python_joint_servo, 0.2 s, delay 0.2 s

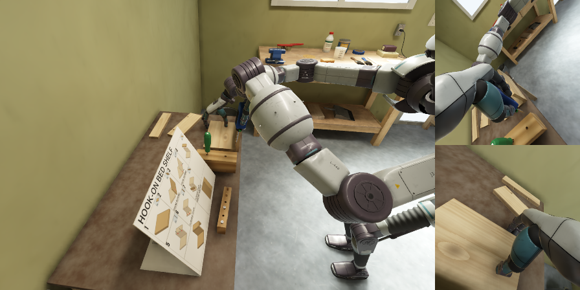R joints 111 39 -85 70 67 -60 35, 953 -271 28, -13 1 -99, 99 1 -13, 90, tips 21 2 153, 30 113 155, 6 113 155. L joints 109 28 -54 84 97 -86 -50, 797 20 266, 16 -3 -99, 17 99 0, 28, tips 22 -33 153, 32 -78 153, 5 -86 154. Torso joints 371. Base. Camera 812 788 727, 10 -78 -62, -99 -13 1
right.servo_j([1.942, 0.684, -1.490, 1.214, 1.175, -1.048, 0.604])
right.gripper.move(0.090)
right.move_thumb(0.021, 0.002, 0.153)
right.move_index(0.030, 0.113, 0.155)
right.move_middle(0.006, 0.113, 0.155)
left.servo_j([1.896, 0.489, -0.946, 1.470, 1.686, -1.509, -0.865])
left.gripper.move(0.028)
left.move_thumb(0.022, -0.033, 0.153)
left.move_index(0.032, -0.078, 0.153)
left.move_middle(0.005, -0.086, 0.154)
torso.move(0.371)
base.move(0.000, 0.000, 0.000)

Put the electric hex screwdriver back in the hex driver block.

right.servo_j([1.934, 0.690, -1.494, 1.226, 1.156, -1.033, 0.620])
right.gripper.move(0.089)
right.move_thumb(0.023, 0.003, 0.153)
right.move_middle(0.006, 0.112, 0.155)
left.servo_j([1.980, 0.390, -0.989, 1.128, 1.750, -1.656, -1.027])
left.gripper.move(0.013)
left.move_thumb(0.027, -0.074, 0.137)
left.move_index(0.030, -0.056, 0.145)
left.move_middle(0.007, -0.064, 0.144)
